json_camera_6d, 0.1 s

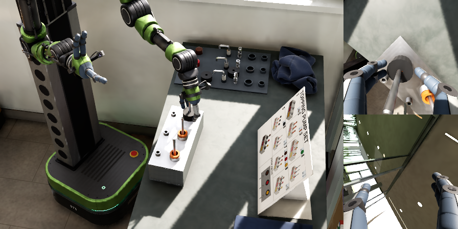R -236 -166 1467, 41 -9 -91, -44 -89 -11, 126, tips 0 -75 146, 12 74 147, -12 74 147. L 73 -11 1988, -3 62 78, 43 72 -55, 58, tips 0 38 146, 12 -37 147, -12 -37 146. Base. Camera 1551, -3 -70 -71
{"right": {"position": [-0.236, -0.166, 1.467], "rotation": [0.799, -0.444, 0.407, -0.437, -0.892, -0.115], "gripper": 0.126, "thumb": [0.000, -0.075, 0.146], "index": [0.012, 0.074, 0.147], "middle": [-0.012, 0.074, 0.147]}, "left": {"position": [0.073, -0.011, 1.988], "rotation": [0.904, -0.321, 0.284, 0.427, 0.715, -0.553], "gripper": 0.058, "thumb": [0.000, 0.038, 0.146], "index": [0.012, -0.037, 0.147], "middle": [-0.012, -0.037, 0.146]}, "base": [0.000, 0.000, 0.000]}

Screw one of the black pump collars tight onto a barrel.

{"right": {"position": [-0.236, -0.166, 1.467], "rotation": [0.799, -0.443, 0.407, -0.437, -0.892, -0.114], "gripper": 0.126, "thumb": [0.000, -0.075, 0.146], "index": [0.012, 0.074, 0.147], "middle": [-0.012, 0.074, 0.147]}, "left": {"position": [0.073, -0.011, 1.988], "rotation": [0.893, -0.337, 0.299, 0.449, 0.707, -0.547], "gripper": 0.059, "thumb": [0.000, 0.038, 0.146], "index": [0.012, -0.037, 0.147], "middle": [-0.012, -0.038, 0.146]}, "base": [0.000, 0.000, 0.000]}
